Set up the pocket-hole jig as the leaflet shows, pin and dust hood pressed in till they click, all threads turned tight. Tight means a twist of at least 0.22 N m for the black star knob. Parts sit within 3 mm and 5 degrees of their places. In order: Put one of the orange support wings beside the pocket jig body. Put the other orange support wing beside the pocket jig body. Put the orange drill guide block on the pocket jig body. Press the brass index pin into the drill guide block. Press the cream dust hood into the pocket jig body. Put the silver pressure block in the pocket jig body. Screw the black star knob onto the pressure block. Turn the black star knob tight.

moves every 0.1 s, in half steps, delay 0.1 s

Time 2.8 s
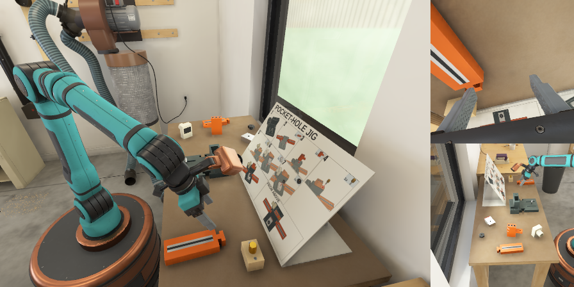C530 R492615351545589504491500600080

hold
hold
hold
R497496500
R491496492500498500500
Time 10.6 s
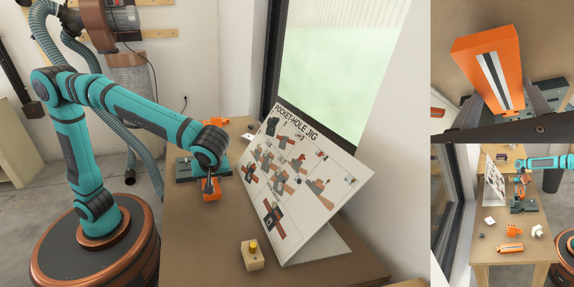C530 R490618389493589544401500483055

R498508501
hold
hold
hold
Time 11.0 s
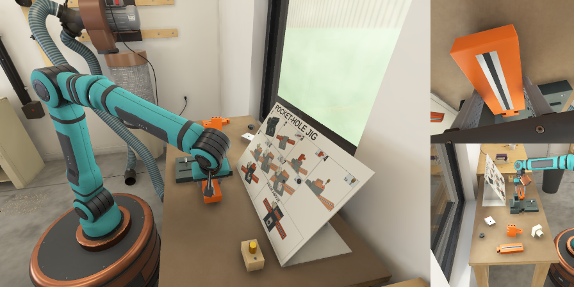C530 R490619389493589544401501483055

R498506501
R498516501
R498524501
R498526501
R497520503
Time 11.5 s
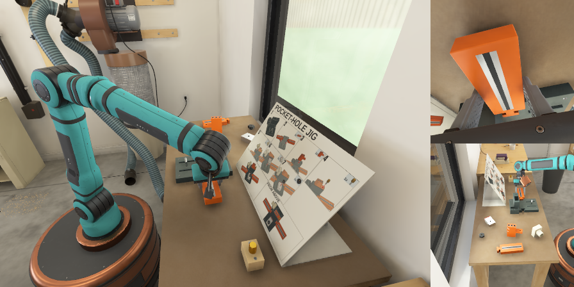C530 R490622388493589544401501483055

hold
hold
hold
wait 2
R498498501500500500525
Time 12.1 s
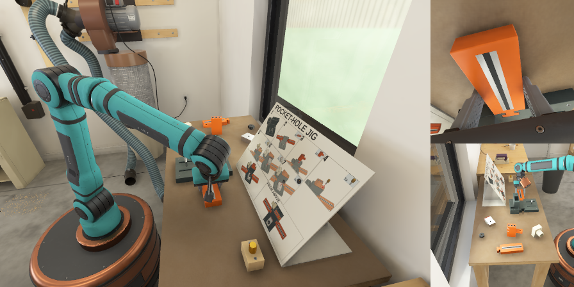C530 R490624389493589544401500483055

hold
hold
R498498501
R500488497
